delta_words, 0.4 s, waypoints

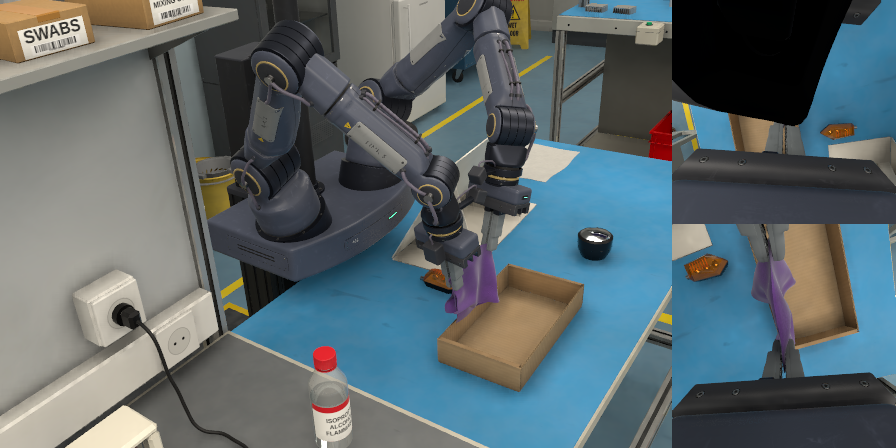R 158 714 1091, 15 98 14, 66 1 -75, 4. L 235 681 1163, -18 97 -16, -66 0 75, 3. Base. Camera 880, -4 47 88, 100 8 0

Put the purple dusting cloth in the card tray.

R right 15 down 1 near 14 ccw 12 close 4 L right 0 ccw 12 close 3 B500500500
